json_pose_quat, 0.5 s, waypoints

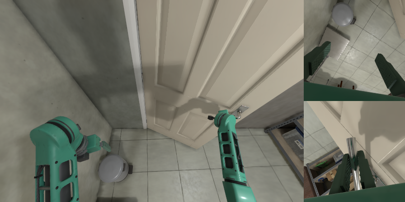R 443 -620 961, 24 -69 -68, 89 -12 44, 17. L 439 188 1106, 0 0 -100, 0 -100 0, 104. Base. Camera 271 -23 1628, 57 -18 -80, -31 -95 0
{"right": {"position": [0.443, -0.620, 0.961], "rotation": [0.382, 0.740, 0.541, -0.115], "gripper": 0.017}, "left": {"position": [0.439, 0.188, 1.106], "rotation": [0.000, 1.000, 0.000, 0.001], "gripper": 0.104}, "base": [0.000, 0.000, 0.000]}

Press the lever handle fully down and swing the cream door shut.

{"right": {"position": [0.398, -0.612, 0.951], "rotation": [0.365, 0.742, 0.544, -0.146], "gripper": 0.000}, "left": {"position": [0.437, 0.188, 1.105], "rotation": [0.000, 1.000, 0.000, 0.000]}, "base": [0.019, -0.020, 0.026]}
